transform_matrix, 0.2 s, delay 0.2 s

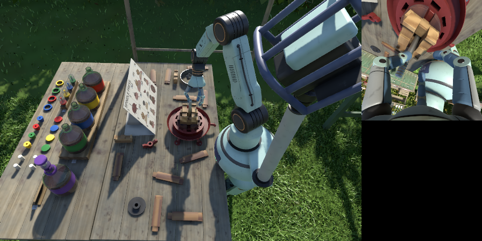R 200 -251 224, 2 44 -90, -100 -5 -4, 56, tips 0 -32 147, 30 18 146, -35 21 147. Base. Camera 290 618 1165, -1 -61 -79, -100 -2 3
matrix: 0.060 -0.998 0.016 0.200 -0.896 -0.047 0.442 -0.251 -0.441 -0.040 -0.897 0.224; gripper: 0.056; thumb: 0.000 -0.032 0.147; index: 0.030 0.018 0.146; middle: -0.035 0.021 0.147
base: 0.000 0.000 0.000

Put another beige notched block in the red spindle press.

matrix: 0.482 -0.835 -0.268 0.234 -0.762 -0.550 0.342 -0.282 -0.432 0.039 -0.901 0.293; thumb: 0.000 -0.033 0.146; middle: -0.036 0.021 0.147
